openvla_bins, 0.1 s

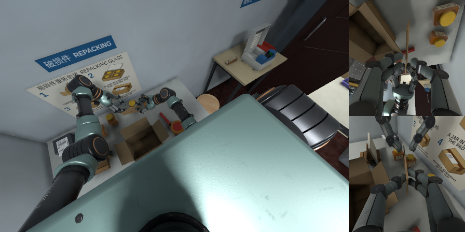R -234 -54 740, -85 26 46, -11 -94 33, 0, tips 0 -8 145, 12 7 146, -12 7 146. L -313 -57 710, 45 34 83, -13 -89 43, 15, tips 0 17 145, 12 -16 147, -12 -16 146. Base. Camera 902, 0 -44 -90

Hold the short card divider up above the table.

128 128 128 128 128 128 0 128 128 128 128 128 128 128 128 128 127 128 127 128 128 128 31 128 128 128 128 128 128 128 128 128 128 128 128
